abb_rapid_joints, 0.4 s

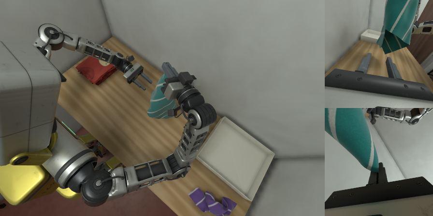R joints 63 35 -9 103 -83 78 -172, 476 -141 1242, 40 90 -18, -83 43 34, 2. L joints 99 28 -131 83 -142 -44 50, 498 -24 947, 2 -98 -17, -100 -2 0, 43. Torso joints 362. Base. Camera 216 -298 1653, 31 17 -94, 64 -77 8
T_ROB_R: MoveAbsJ [63.1,35.0,-8.8,103.1,-83.0,78.3,-172.3], vmax, fine, tool0;
T_ROB_R: g_MoveTo 2.0;
T_ROB_L: MoveAbsJ [98.7,27.6,-130.5,83.2,-141.7,-44.2,49.5], vmax, fine, tool0;
T_ROB_L: g_MoveTo 43.0;
Set_torso [362.3];
Set_base [0.0,0.0,0.0];

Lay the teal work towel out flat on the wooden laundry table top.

T_ROB_R: g_MoveTo 3.5;
T_ROB_L: MoveAbsJ [97.5,23.9,-126.2,85.5,-137.4,-35.6,46.9], vmax, fine, tool0;
